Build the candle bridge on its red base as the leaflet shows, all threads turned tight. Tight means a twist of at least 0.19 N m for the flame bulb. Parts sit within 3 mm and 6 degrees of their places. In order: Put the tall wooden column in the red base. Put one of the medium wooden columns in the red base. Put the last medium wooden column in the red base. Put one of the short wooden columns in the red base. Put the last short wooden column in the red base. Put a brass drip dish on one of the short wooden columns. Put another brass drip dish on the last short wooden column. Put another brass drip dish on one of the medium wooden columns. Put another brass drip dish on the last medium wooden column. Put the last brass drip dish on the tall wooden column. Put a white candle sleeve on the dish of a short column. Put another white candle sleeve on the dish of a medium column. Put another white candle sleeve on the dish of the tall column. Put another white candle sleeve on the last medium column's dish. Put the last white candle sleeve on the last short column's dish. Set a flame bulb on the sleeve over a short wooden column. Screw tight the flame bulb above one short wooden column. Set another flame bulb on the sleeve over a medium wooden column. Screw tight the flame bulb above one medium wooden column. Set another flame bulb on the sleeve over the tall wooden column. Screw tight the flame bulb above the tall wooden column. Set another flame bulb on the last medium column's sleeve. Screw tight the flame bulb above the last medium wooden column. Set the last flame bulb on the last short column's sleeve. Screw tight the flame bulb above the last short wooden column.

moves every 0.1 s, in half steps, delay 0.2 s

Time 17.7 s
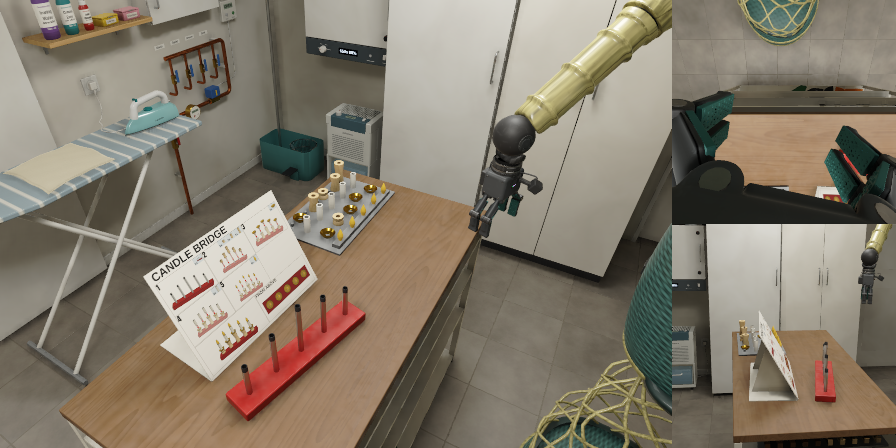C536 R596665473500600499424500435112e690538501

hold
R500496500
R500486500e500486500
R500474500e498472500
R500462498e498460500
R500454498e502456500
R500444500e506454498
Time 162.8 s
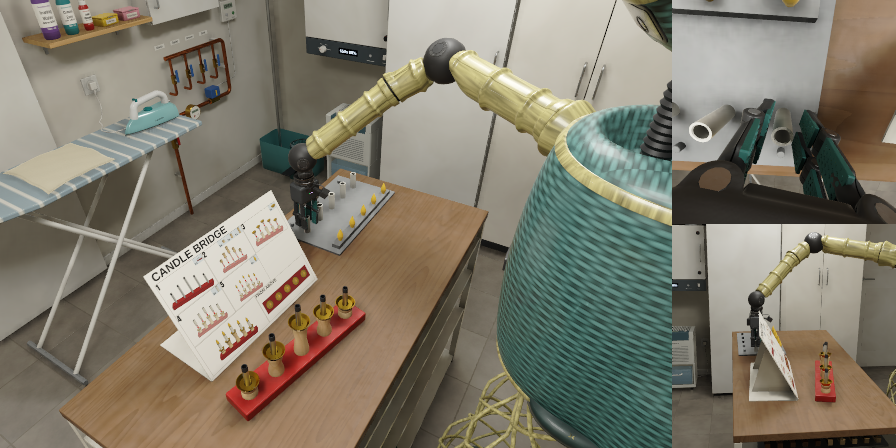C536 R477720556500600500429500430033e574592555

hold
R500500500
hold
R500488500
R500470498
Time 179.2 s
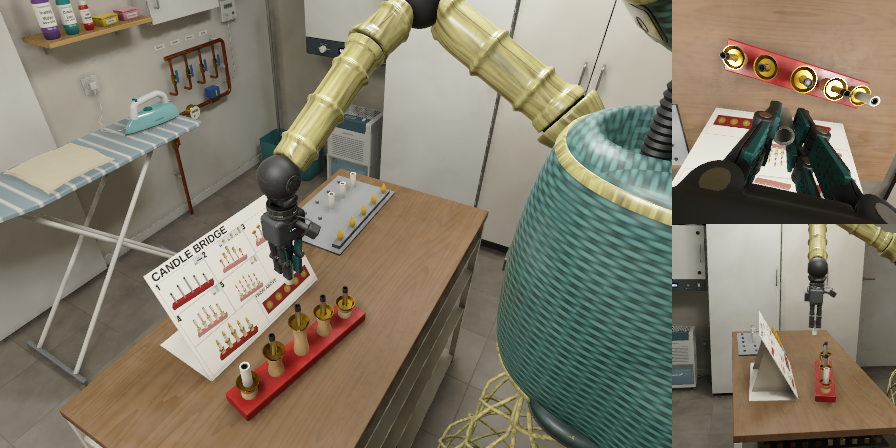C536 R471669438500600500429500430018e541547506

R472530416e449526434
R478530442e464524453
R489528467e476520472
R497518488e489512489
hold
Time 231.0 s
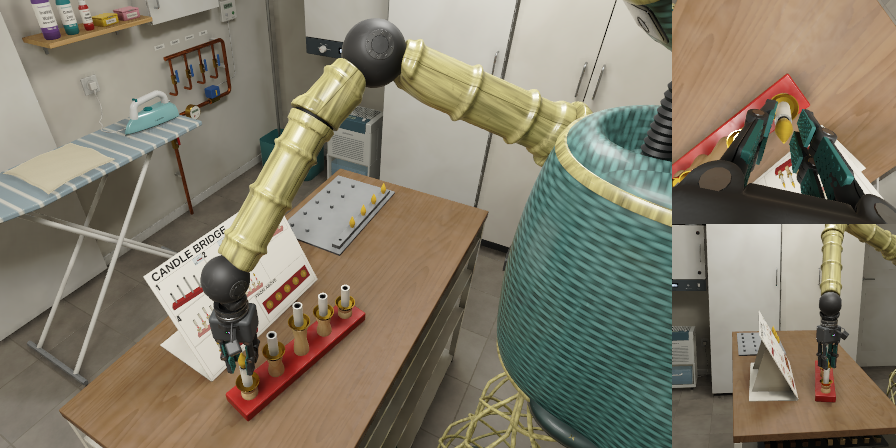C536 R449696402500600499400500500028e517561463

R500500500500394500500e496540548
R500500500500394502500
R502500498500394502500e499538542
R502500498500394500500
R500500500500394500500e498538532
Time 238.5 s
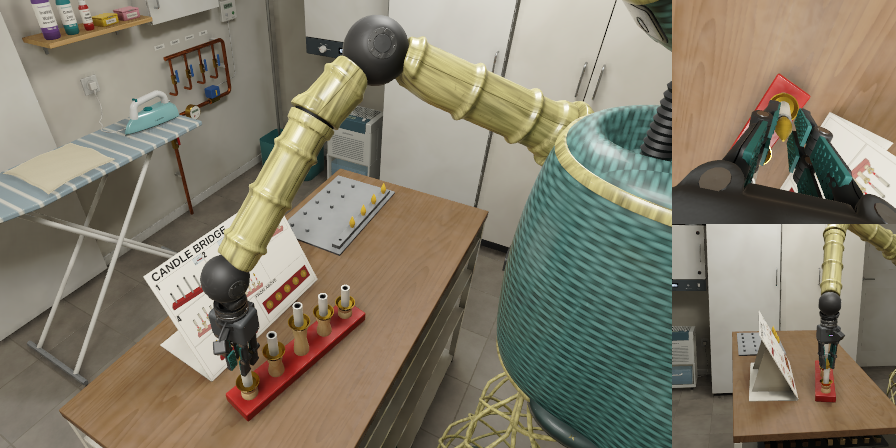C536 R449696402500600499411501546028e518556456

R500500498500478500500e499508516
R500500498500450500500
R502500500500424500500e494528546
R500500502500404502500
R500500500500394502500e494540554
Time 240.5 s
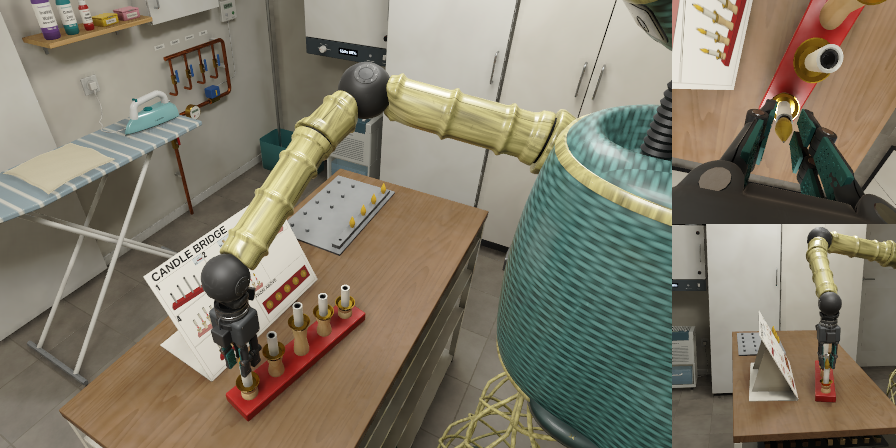C536 R449696402501600498593499462028e516588488

R500500500500398502500e501522512
R500500500500398500500e499524508
R500500500500396500500e501522510
R500502500500396502500e501522510
R500500498500396502500
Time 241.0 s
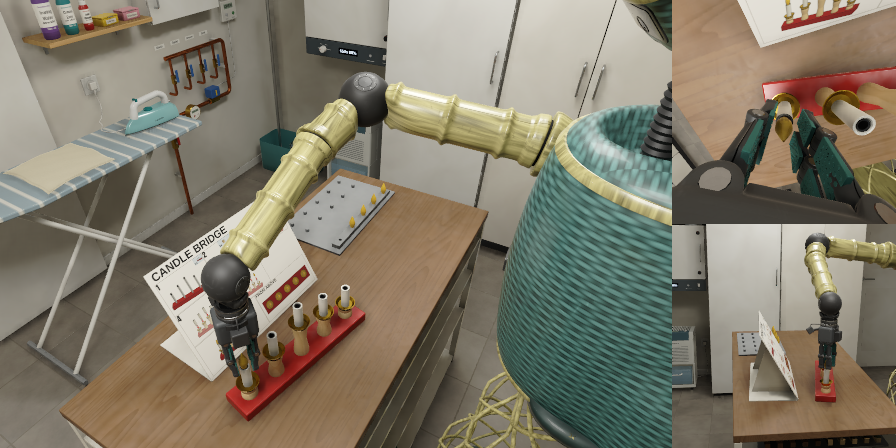C536 R449696402501600498584500554028e517594491

R500498498500396502500e500514504
R500500498500396500500e501520508
R502502500500396500500e501520508
R500500500500398502500e502512506
R500500500500410502500e500510502
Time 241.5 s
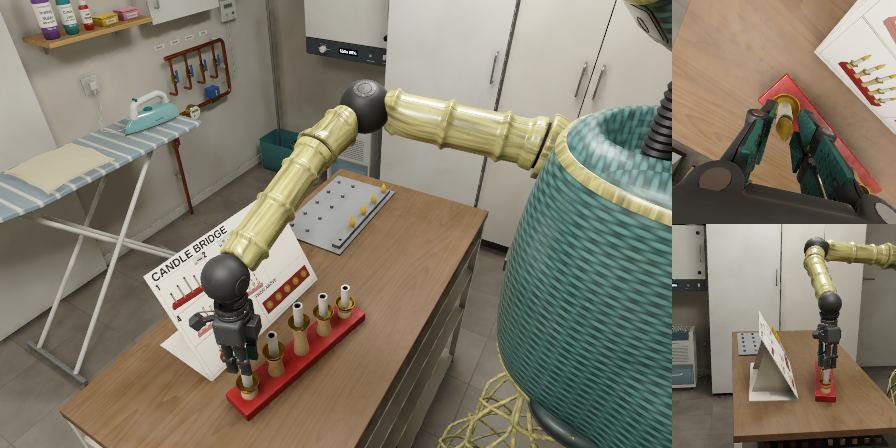C536 R449697402501600498502502600028e517599493

R500500500500426500500e500510502
R500500500500456500500
R500498500500484500500
R502500500
hold
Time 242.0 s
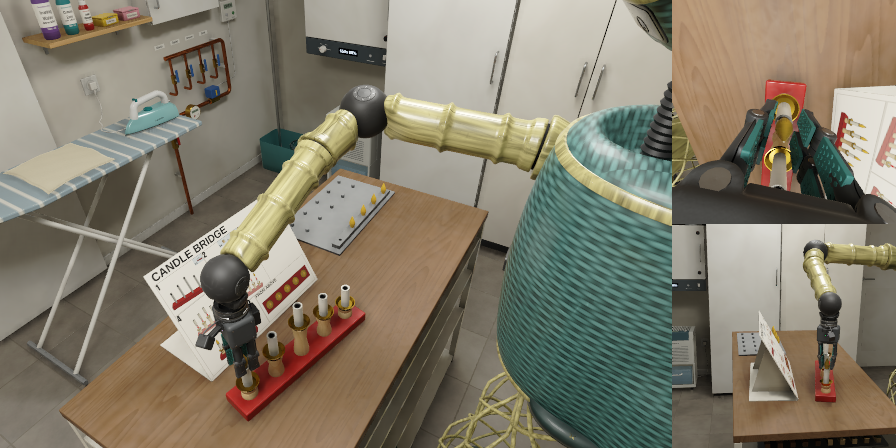C536 R449697402500600498442502581028e517600493

R500500500500500500472
hold
hold
hold
R500500500500504500500
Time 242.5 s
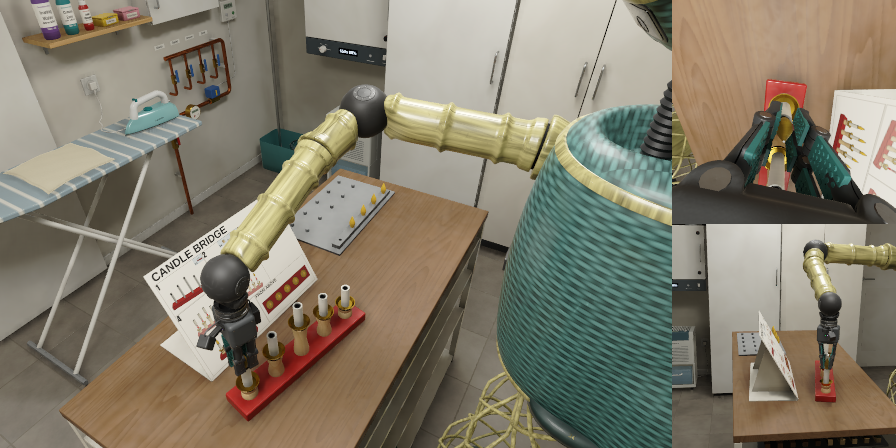C536 R449696402500600498441502581015e517600493

R500500500500526500500e500500500
R500500500500552500500
R500500500500578500500e498494496
R500500500500594500500
R500500500500600500500e498486494
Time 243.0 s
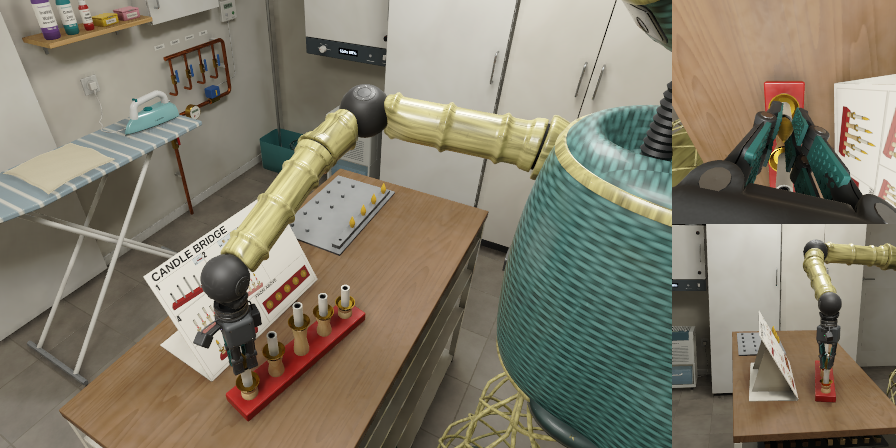C536 R449697402500600498465502594015e517599493

R500500500500600498500e498488494
R500500500500602498500e498490494
R500500500500602498500
R500498500500602498500e499484492
R500498500500602498500
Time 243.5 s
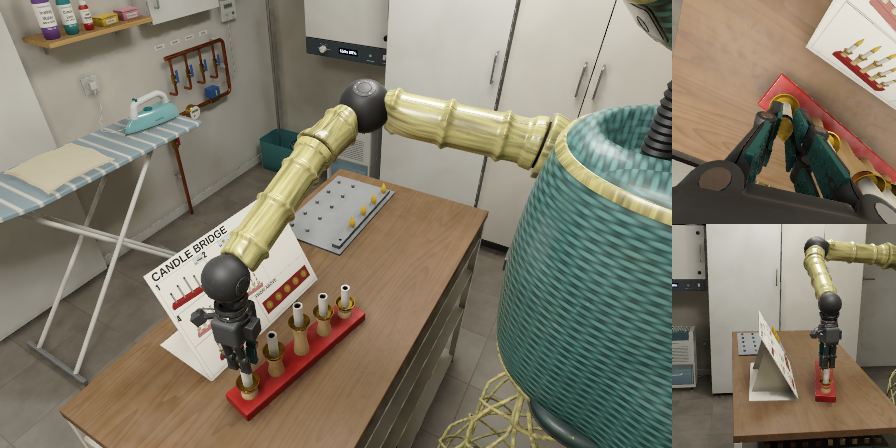C536 R449697402500600499555501584015e517595491

R500498500500602500500e497482488
R500498500500604500500
R500498500498606498500e499480490
R500498500500606498500e499484490
R500498500500606498500
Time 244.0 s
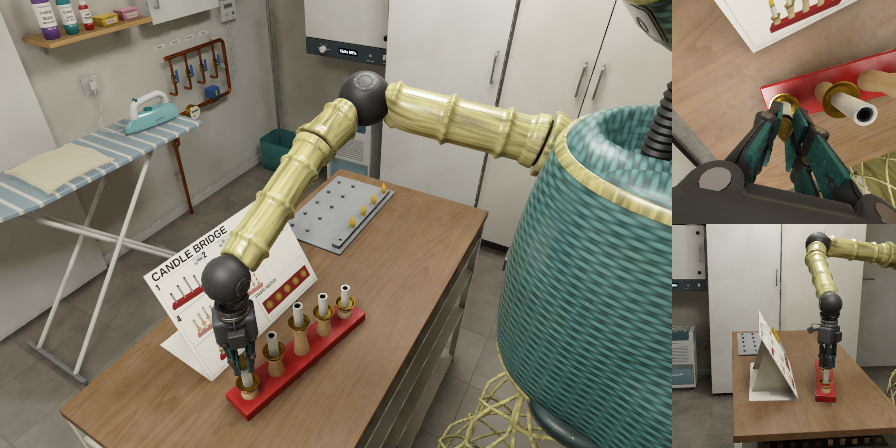C536 R449697402500600499600500503015e516589488

R500498500498606500500e499474486
R500498500500606500500e499474484
R500498500500608498500
R500498500498604498500e501472484
R500498500498598500500e501474486
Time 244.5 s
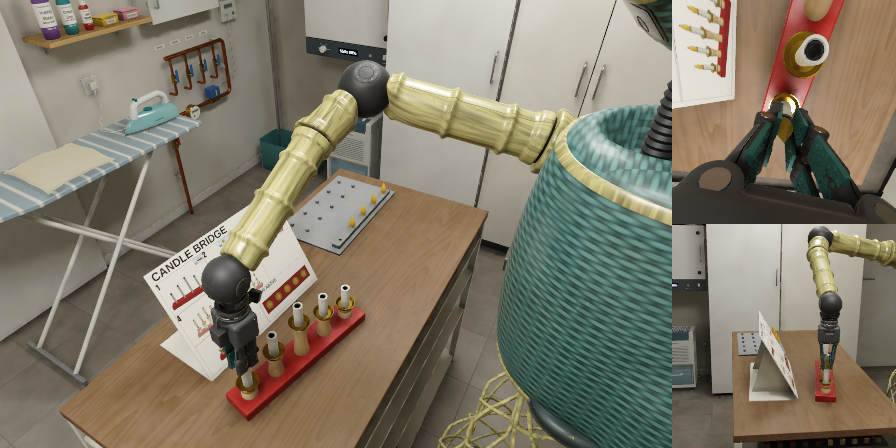C536 R449697402500600499557499418015e516582484

R500498500500586500500
R500498500500572500500e501480486
R500498500498562500500
R500498502498558500500
R500498502500556500500
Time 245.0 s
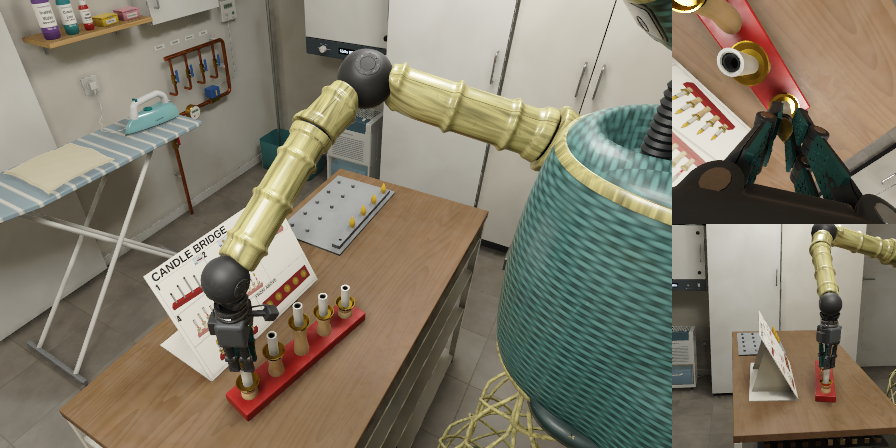C536 R449697402500600499481499402015e516576479

R500498500500556500500e501482486
R500498500500556500500
R500498500500554500500
R500498502500554500500e501482484
R500498500500556500500
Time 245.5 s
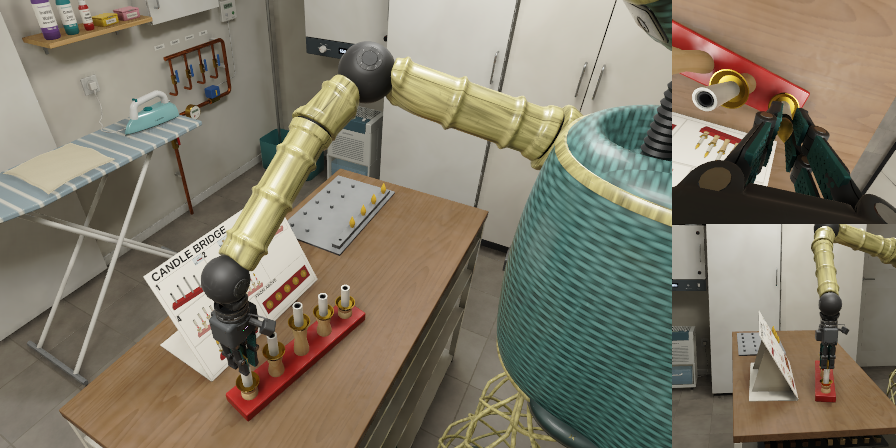C536 R449697402500600499436499423015e516571475

R500498502500556500500
R500498502500556500500e502480478
R500498500500556500500
R500498500500556500500e502482478
R500498502500556500500
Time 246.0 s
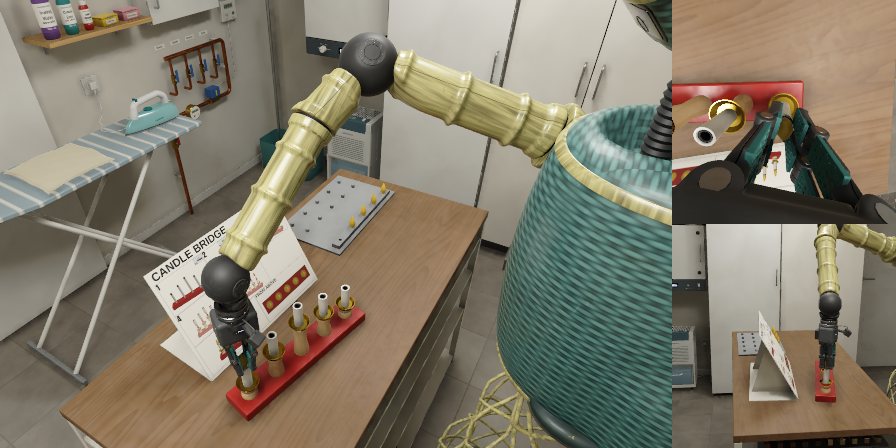C536 R449697402500600498407500464015e516566470

R500498502500556500500
R500498502500556500500e502480472
R500498502502556500500
R500498502500556500500e502482472
R500498502500554500500
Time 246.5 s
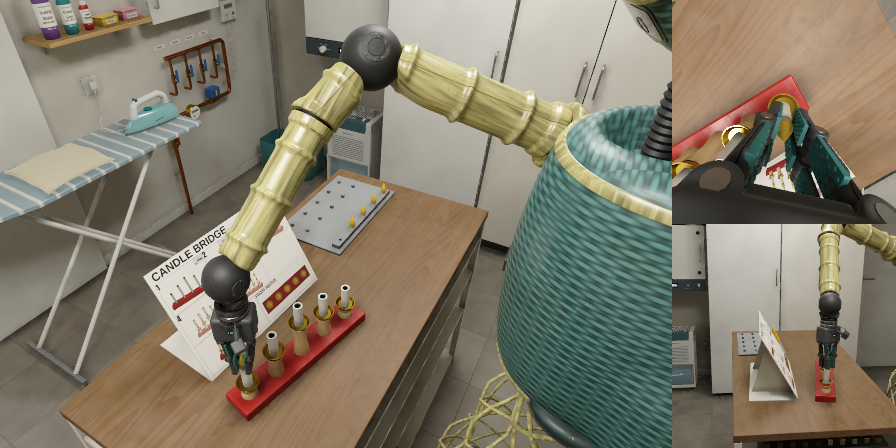C536 R449697402500600498401500513015e517561463

R500498502500540500500
R500498502502522500500
hold
R500498502500502500500
hold
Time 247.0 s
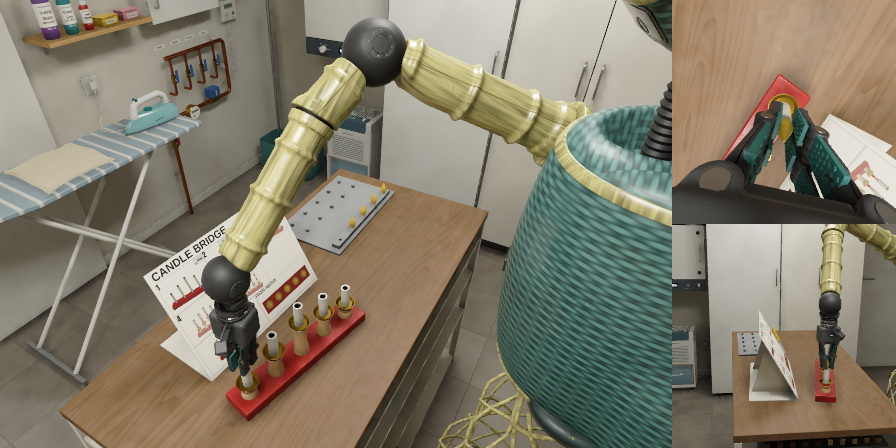C536 R449697402500600499411501545015e518558458

hold
R500498502500502500515
hold
hold
hold
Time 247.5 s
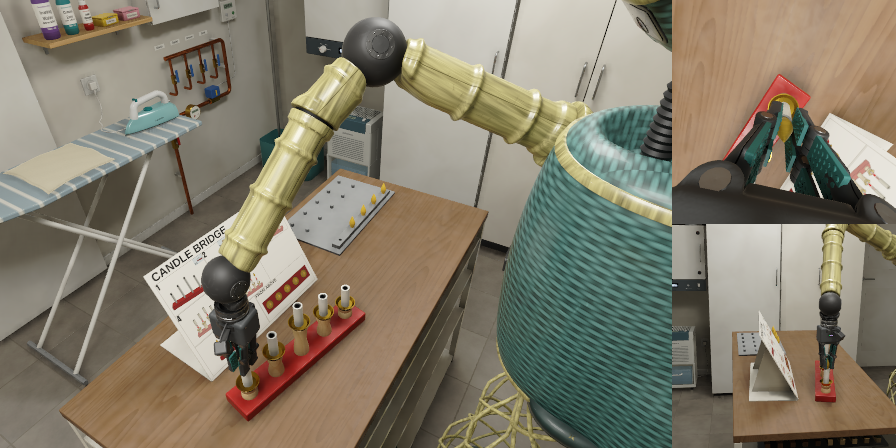C536 R449697402500600499411501546022e518558458

R500490498
R500470498e507486509
R500448500e515472513
R502432502e519462514
R507432515500496500500e524458522
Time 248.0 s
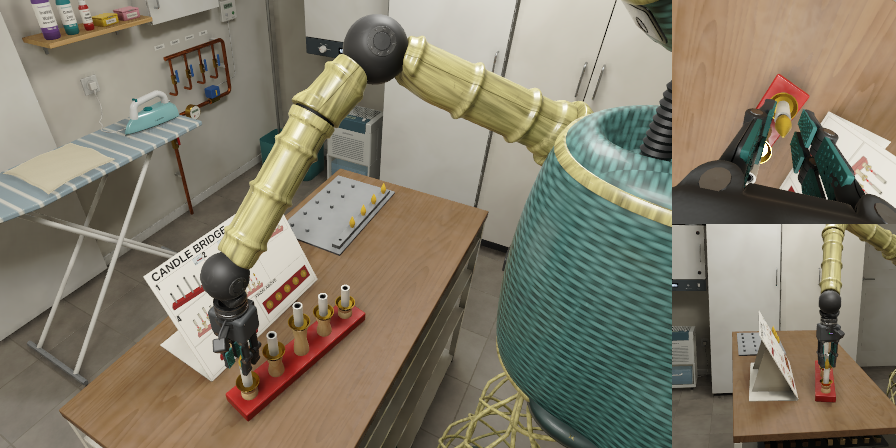C536 R449693402500600499411501546030e519554460

R517448539502494498500e527462538
R527468564500484498500e530468558
R535484587500472500500e530478581
R539494597500464500500e533488593
R540500599500456498500e535498597
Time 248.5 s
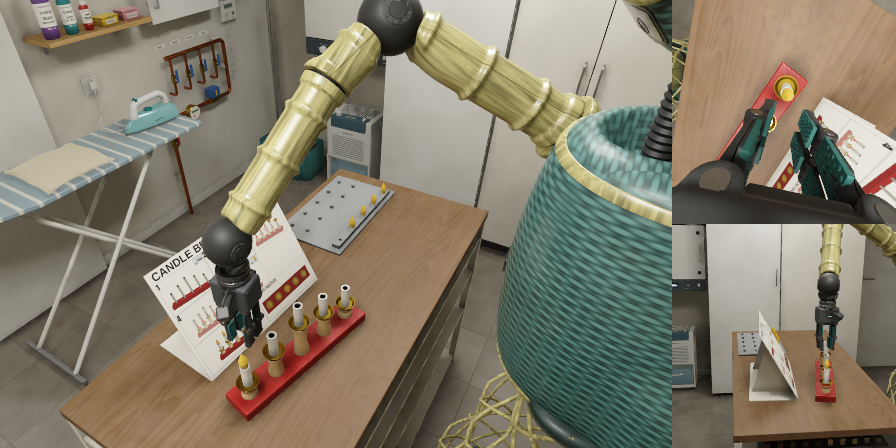C536 R453679412500600499407500538030e527545472

R541506597502452498500e535504595
R539508597502450500500e537506595
R539510597500450500500e541510593
R541512597500452498500e543514592
R540514599502452498500e545518590
